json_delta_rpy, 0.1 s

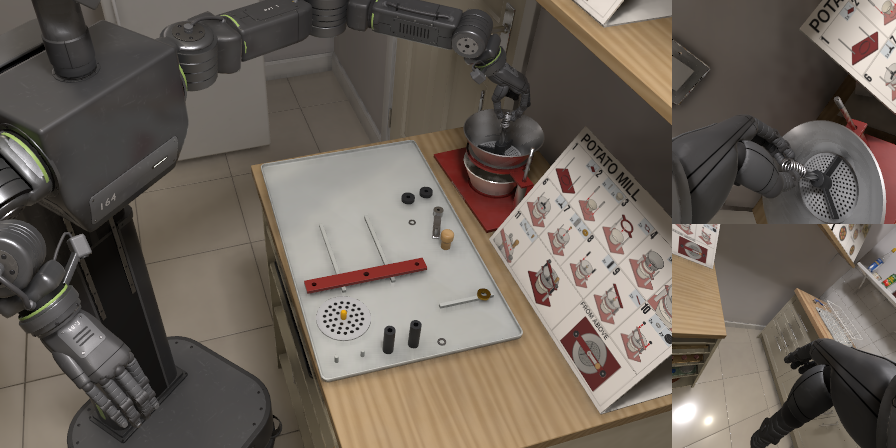R 401 -298 318, 0 0 -100, 100 0 0, 81, tips 13 -10 103, 18 89 104, 3 90 105, -11 90 102, -24 88 86. L 524 638 197, 0 0 -100, -85 -53 0, 14, tips 13 -26 104, 20 -51 105, 5 -53 105, -9 -36 47, -18 -35 43. Base. Camera 848 -521 1012, -38 60 -70, 84 54 0

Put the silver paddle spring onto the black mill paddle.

{"left": {"position": {"x": -0.5, "y": -0.8, "z": -8.1}, "grip": 0.00}}
